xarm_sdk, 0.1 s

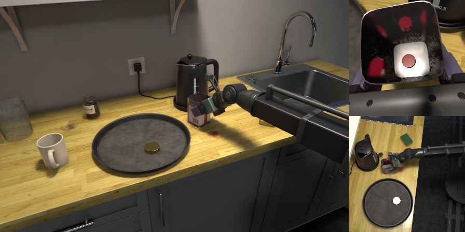R 798 211 72, 73 30 -61, 38 -92 0, 75. Base. Camera 25 611 552, 81 -29 -51, -36 -93 -3
arm.set_servo_cartesian([797.9, 211.4, 72.0, -180.0, -52.1, 22.4])
arm.set_gripper_position(680)
base.move(0.0, 0.0, 0.0)

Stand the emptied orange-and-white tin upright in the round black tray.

arm.set_servo_cartesian([798.4, 211.5, 84.2, -179.9, -56.6, 22.4])
arm.set_gripper_position(635)
base.move(0.0, -0.1, 0.0)
